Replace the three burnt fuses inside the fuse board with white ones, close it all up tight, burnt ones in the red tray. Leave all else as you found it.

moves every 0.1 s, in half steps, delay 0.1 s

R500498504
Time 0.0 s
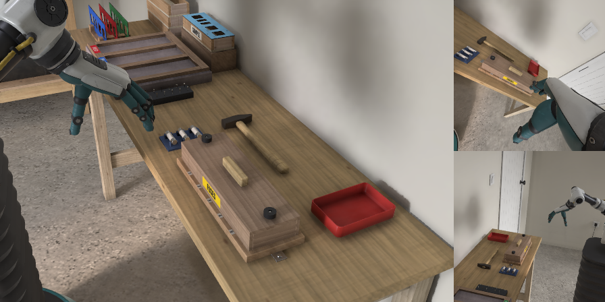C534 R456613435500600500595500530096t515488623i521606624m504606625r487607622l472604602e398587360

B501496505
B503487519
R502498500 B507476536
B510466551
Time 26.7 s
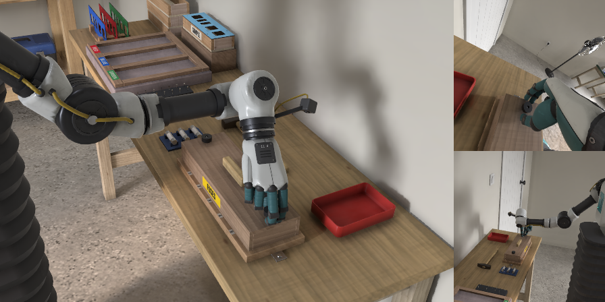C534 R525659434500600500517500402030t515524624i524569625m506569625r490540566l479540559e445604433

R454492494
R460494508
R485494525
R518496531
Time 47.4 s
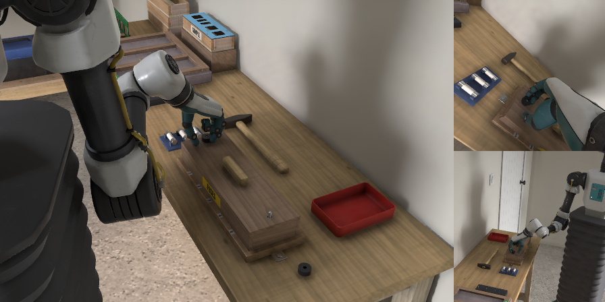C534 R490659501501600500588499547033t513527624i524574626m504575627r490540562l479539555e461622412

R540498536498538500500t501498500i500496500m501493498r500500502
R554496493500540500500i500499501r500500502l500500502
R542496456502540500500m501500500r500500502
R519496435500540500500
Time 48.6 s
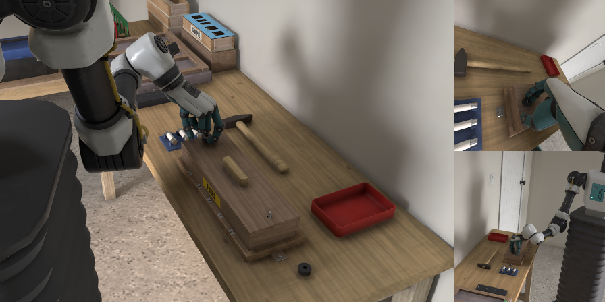C534 R492659506501600500597499474033t515524624i524570625m506574626r490540565l479539560e458615433

R548498499i500499500m500493499
R536498464m500498500
R513494443
R489494437i500501500m500501500
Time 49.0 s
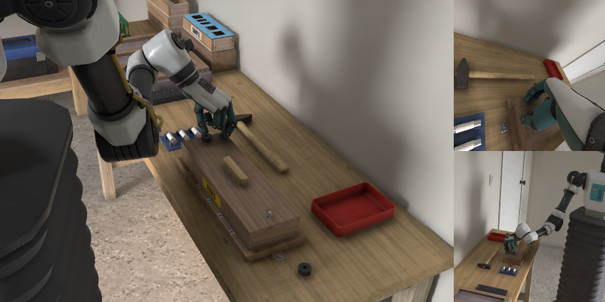C534 R499659503500600500597500475029t516524624i524569625m506568625r490540566l479539560e464617428

R471498441t494501500
R454498460t486506499
R448496495t489510498
R460498532t498503499
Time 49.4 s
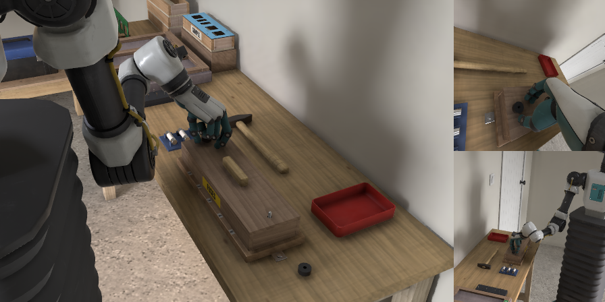C534 R491658495500600500597500475030t514525624i524569625m507569625r490540566l479539560e458620422

R485500555t501500500
R507498566
R521496563i501490499
R536496538i500492499m501494499
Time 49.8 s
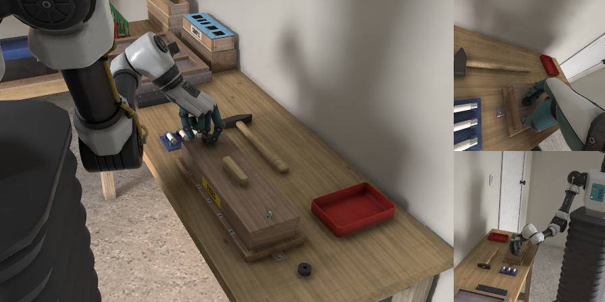C534 R492658504501600500597499474034t514525624i524572626m506576626r490540566l479539560e458615433

R548498501i500498500m500493499
R536496464i500501500m500499500
R513494441
R489496435
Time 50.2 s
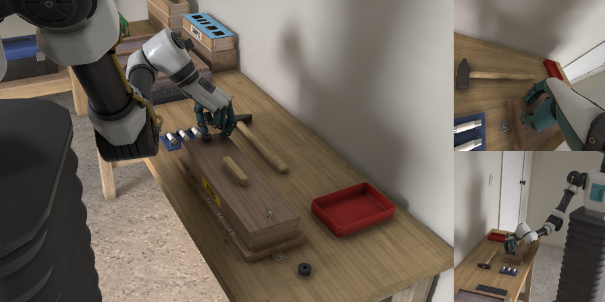C534 R499658502500600501597500475031t520523624i524569625m506569625r490540566l479539560e464617428

R475498441
R468498464t490506500
R474498499t491509499
R485498527t498503500
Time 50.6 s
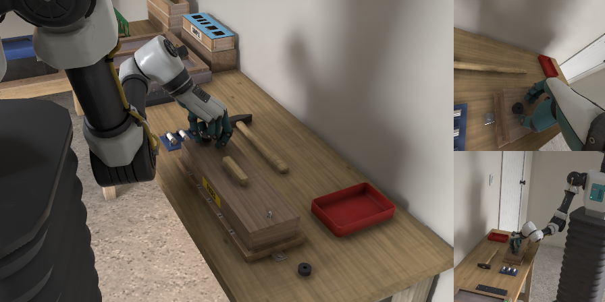C534 R494658495500600500597500475031t516523625i524569625m506569625r490540566l479539560e460620422

R500498536t499500500
R505498526t501499500
Rt501499500
R498496498
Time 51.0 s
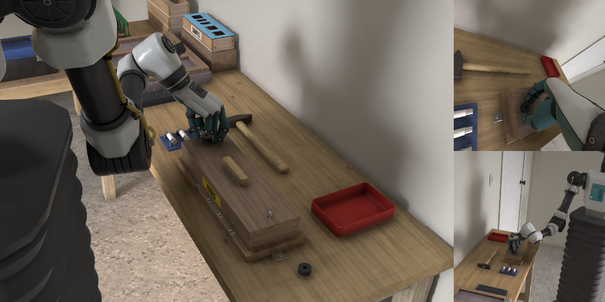C534 R494659501500600500597500475030t514524624i524569625m506569625r490540566l479539560e460618427

hold
hold
hold
R493498476
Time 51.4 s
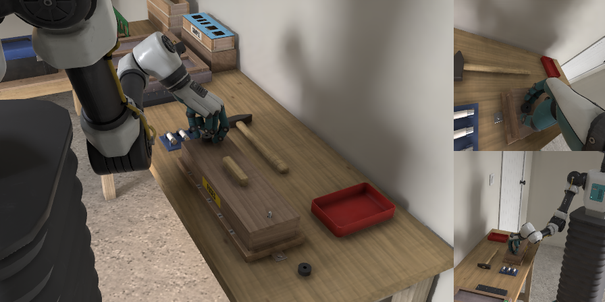C534 R494658501500600500597500475030t515524624i524569625m506569625r490540566l479539560e460618427

R486496459
R476496467
R472496495
R479496527
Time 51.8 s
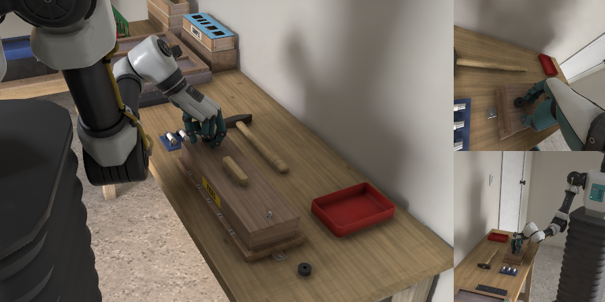C534 R491658495500600500597500475030t515524624i524569625m506569625r490540566l479539560e457620422

R493496552
R509496566
R521496563i500490499
R536498538i499492499m501494499
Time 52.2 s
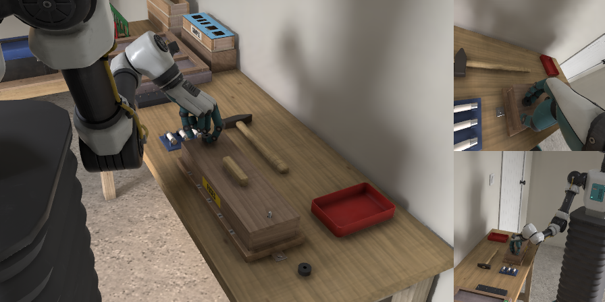C534 R492658504501600499597499474034t515524624i524571626m506576627r490540566l479539560e458615433

R548498501i500499500m500493498
R538496464m500498499
R513494443m500501500
R489496437i500501500
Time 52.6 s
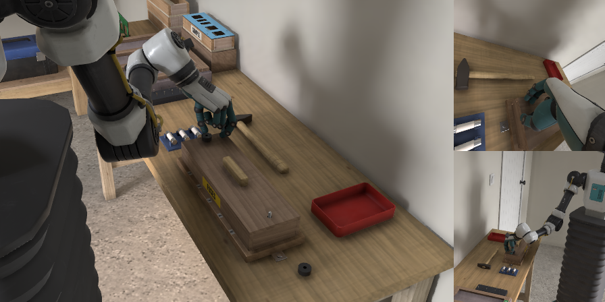C534 R499658503500600500597500475030t516524625i524569625m506568625r490540566l479539560e464617428

R471498439
R454498460t487506499
R448496495t489510498
R462496534t498502499
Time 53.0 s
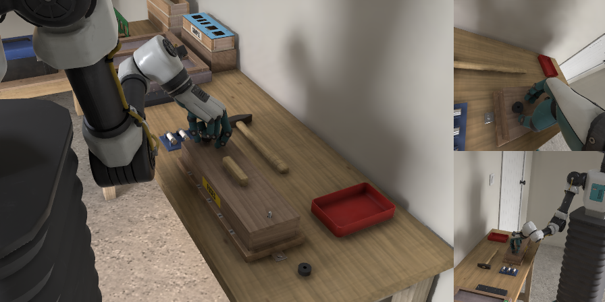C534 R492658495500600500597500475031t515524624i524569625m506570625r490540566l479539560e458620422

R485500555t501500500
R507498564
R521498561i501491499
R536496538i500492499m501494499
